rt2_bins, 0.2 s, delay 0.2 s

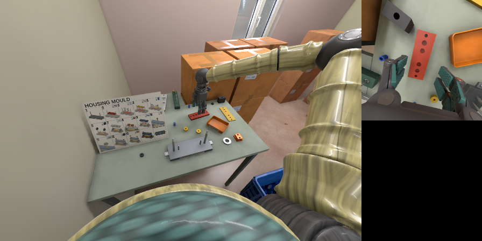R 725 -283 81, 0 0 -100, -99 -12 0, 75. Base. Head -13 46. Camera 129 -19 624, 68 -16 -72, -23 -97 0

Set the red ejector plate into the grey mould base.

0 129 125 123 128 128 128 84 128 128 128 128 128
